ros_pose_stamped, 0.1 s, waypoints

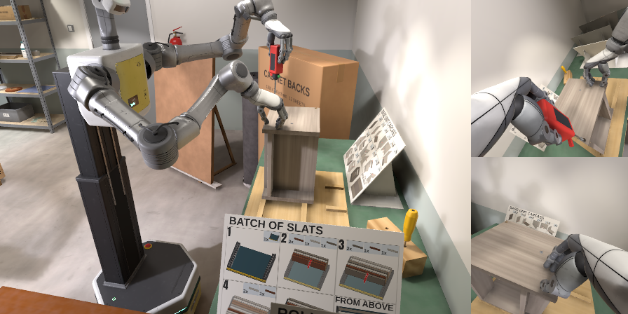R 683 -70 1077, 4 35 -93, 100 -3 3, 24, tips 15 31 134, 24 70 136, 7 71 135, -11 71 131. L 680 148 1253, 3 -2 -100, -82 57 -4, 35, tips 12 -12 136, 27 -63 136, 8 -65 139, -12 -53 131. Base. Camera 807 -1200 1509, -20 87 -45, 98 21 -3
right_pose: {position: {x: 0.6832, y: -0.0704, z: 1.0765}, orientation: {x: -0.703, y: -0.688, z: -0.139, w: 0.116}}
right_gripper: {position: 0.0236}
right_thumb: {thumb_x: 0.0153, thumb_y: 0.0306, thumb_z: 0.1344}
right_index: {index_x: 0.0245, index_y: 0.0701, index_z: 0.1358}
right_middle: {middle_x: 0.0066, middle_y: 0.0706, middle_z: 0.1351}
right_ring: {ring_x: -0.0114, ring_y: 0.0713, ring_z: 0.1315}
left_pose: {position: {x: 0.6799, y: 0.1480, z: 1.2527}, orientation: {x: -0.462, y: 0.887, z: -0.018, w: 0.008}}
left_gripper: {position: 0.0353}
left_thumb: {thumb_x: 0.0121, thumb_y: -0.0124, thumb_z: 0.1361}
left_index: {index_x: 0.0269, index_y: -0.0628, index_z: 0.1365}
left_middle: {middle_x: 0.0083, middle_y: -0.0649, middle_z: 0.1390}
left_ring: {ring_x: -0.0116, ring_y: -0.0530, ring_z: 0.1315}
base: {forward: 0.0000, left: 0.0000, turn_left: 0.000}

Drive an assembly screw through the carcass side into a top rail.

right_pose: {position: {x: 0.6831, y: -0.0692, z: 1.0613}, orientation: {x: -0.703, y: -0.685, z: -0.134, w: 0.133}}
right_gripper: {position: 0.0230}
right_thumb: {thumb_x: 0.0156, thumb_y: 0.0304, thumb_z: 0.1344}
right_index: {index_x: 0.0245, index_y: 0.0703, index_z: 0.1358}
right_middle: {middle_x: 0.0066, middle_y: 0.0704, middle_z: 0.1353}
right_ring: {ring_x: -0.0134, ring_y: 0.0833, ring_z: 0.1345}
left_pose: {position: {x: 0.6817, y: 0.1466, z: 1.2513}, orientation: {x: -0.465, y: 0.885, z: -0.011, w: 0.008}}
left_gripper: {position: 0.0206}
left_thumb: {thumb_x: 0.0101, thumb_y: -0.0585, thumb_z: 0.1252}
left_index: {index_x: 0.0194, index_y: -0.0348, index_z: 0.1225}
left_middle: {middle_x: 0.0059, middle_y: -0.0462, middle_z: 0.1302}
left_ring: {ring_x: -0.0116, ring_y: -0.0535, ring_z: 0.1317}
base: {forward: 0.0001, left: 0.0001, turn_left: 0.000}
